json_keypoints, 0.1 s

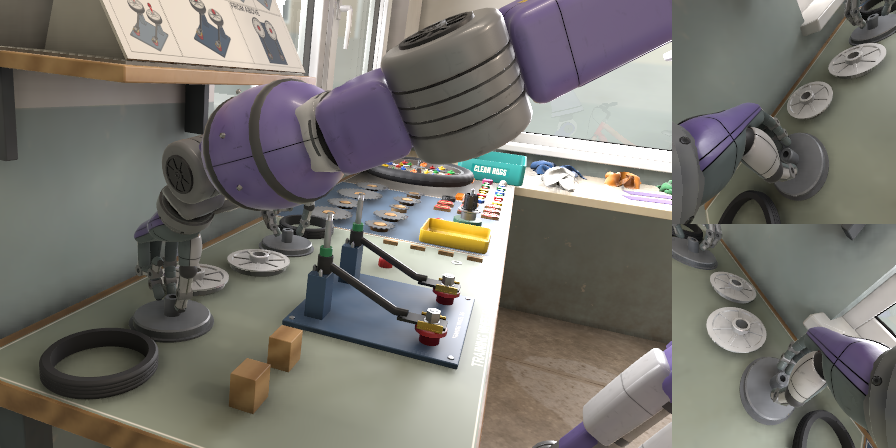R 626 -189 41, -1 0 -100, 87 50 0, 30, tips 15 24 125, 24 69 126, 7 69 126, -10 40 66. L 625 190 42, 0 0 -100, -86 50 0, 30, tips 15 -24 125, 23 -69 126, 6 -70 126, -10 -40 66. Base. Camera 231 756 349, 29 -92 -27, -94 -33 10
{"right": {"points": [626.6, -188.7, 160.8, 604.1, -201.2, 40.9, 647.8, -176.1, 40.7], "thumb": [15.4, 24.0, 124.7], "index": [23.6, 69.2, 125.9], "middle": [6.6, 69.4, 125.8], "ring": [-10.1, 40.1, 65.8]}, "left": {"points": [624.6, 190.2, 161.9, 603.4, 202.7, 41.8, 646.7, 177.5, 42.0], "thumb": [15.4, -24.4, 124.7], "index": [23.4, -69.0, 125.7], "middle": [6.0, -70.1, 125.6], "ring": [-10.0, -40.2, 65.8]}, "base": [0.0, 0.0, 0.000]}

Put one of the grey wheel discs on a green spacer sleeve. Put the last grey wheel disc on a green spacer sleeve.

{"right": {"points": [625.8, -189.1, 154.8, 608.6, -198.6, 34.7, 643.6, -178.5, 34.9], "thumb": [15.4, 29.0, 124.7], "index": [23.6, 62.2, 125.9], "middle": [6.6, 63.4, 125.8], "ring": [-10.1, 40.7, 65.2]}, "left": {"points": [624.5, 190.1, 154.9, 607.6, 200.3, 34.8, 642.5, 179.9, 34.9], "thumb": [15.4, -29.4, 124.7], "index": [23.4, -63.0, 125.7], "middle": [6.0, -64.1, 125.6], "ring": [-9.9, -40.2, 65.9]}}
